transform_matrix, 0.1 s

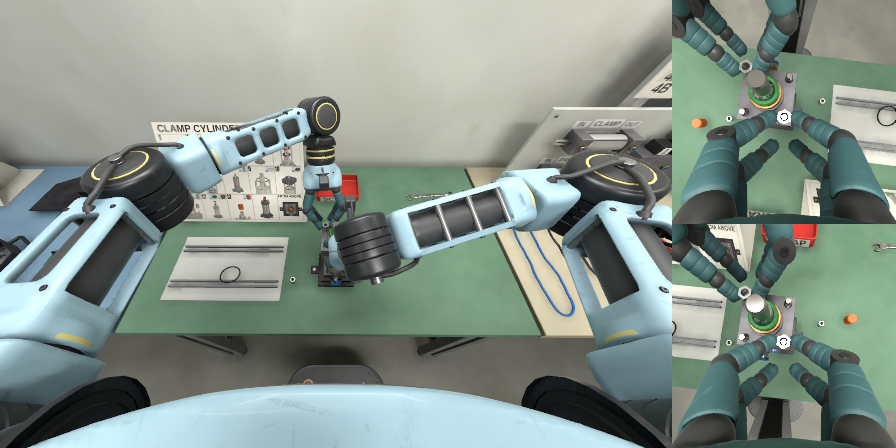R 364 -25 189, 45 5 -89, 11 -99 0, 11, tips 19 -14 131, 19 14 131, -19 14 131, -19 -15 131. L 450 25 187, -46 -4 -89, -11 99 1, 12, tips 18 13 132, 19 -14 131, -19 -13 131, -19 13 131. Base. Head 0 54. Camera 127 0 622, 58 0 -81, 0 -100 0
right matrix: 0.885 0.108 0.452 0.364 0.096 -0.994 0.048 -0.025 0.455 0.001 -0.891 0.189; gripper: 0.011; thumb: 0.019 -0.014 0.131; index: 0.019 0.014 0.131; middle: -0.019 0.014 0.131; ring: -0.019 -0.015 0.131
left matrix: -0.882 -0.107 -0.458 0.450 -0.097 0.994 -0.045 0.025 0.460 0.005 -0.888 0.187; gripper: 0.012; thumb: 0.018 0.013 0.132; index: 0.019 -0.014 0.131; middle: -0.019 -0.013 0.131; ring: -0.019 0.013 0.131
base: 0.000 0.000 0.000
head: 0.000 0.948

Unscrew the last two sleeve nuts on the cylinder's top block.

right matrix: 0.884 0.095 0.457 0.364 0.086 -0.995 0.041 -0.025 0.459 0.003 -0.888 0.189; gripper: 0.004; thumb: 0.019 -0.010 0.130; index: 0.019 0.007 0.129; middle: -0.019 0.008 0.129; ring: -0.019 -0.009 0.129
left matrix: -0.884 -0.098 -0.457 0.450 -0.089 0.995 -0.040 0.025 0.459 0.005 -0.889 0.188; gripper: 0.000; thumb: 0.018 0.010 0.130; index: 0.019 -0.009 0.129; middle: -0.019 -0.008 0.129; ring: -0.019 0.008 0.129
